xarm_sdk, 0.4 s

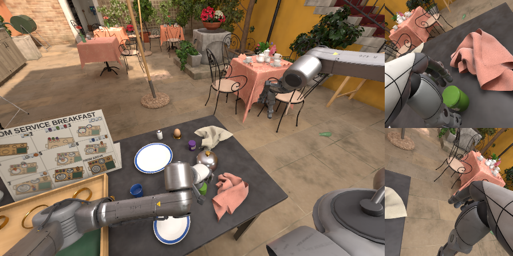R 559 -540 1084, 1 1 -100, 91 -42 0, 104, tips 9 -10 133, 25 112 135, 7 113 135, -11 113 131. L 405 -173 871, 0 0 -100, -50 87 0, 65, tips 12 -10 134, 26 -91 136, 7 -91 135, -11 -44 71. Base. Head -20 41. Camera 134 -32 1467, 70 -26 -66, -34 -94 0
right.set_servo_cartesian([559.0, -540.2, 1084.1, 179.8, -0.4, 65.1])
right.set_gripper_position(850)
right.move_thumb(8.8, -10.0, 133.1)
right.move_index(24.9, 112.2, 134.9)
right.move_middle(6.5, 112.7, 135.3)
right.move_ring(-11.4, 113.1, 131.3)
left.set_servo_cartesian([404.9, -172.9, 871.0, 179.8, 0.0, -150.2])
left.set_gripper_position(530)
left.move_thumb(12.0, -10.4, 133.9)
left.move_index(26.1, -91.2, 135.6)
left.move_middle(7.0, -91.3, 135.4)
left.move_ring(-10.9, -43.9, 70.9)
base.move(0.0, 0.0, 0.0)
head.move(-20.0, 41.2)

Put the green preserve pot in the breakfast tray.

right.set_servo_cartesian([559.1, -540.3, 1084.1, 179.8, -0.4, 65.1])
left.set_servo_cartesian([404.8, -173.0, 861.7, 179.9, 0.0, -150.3])
left.set_gripper_position(528)
left.move_thumb(12.2, -10.6, 133.9)
left.move_index(26.1, -91.4, 135.6)
left.move_middle(7.0, -91.4, 135.4)
left.move_ring(-10.9, -43.9, 71.0)
head.move(-19.9, 41.3)
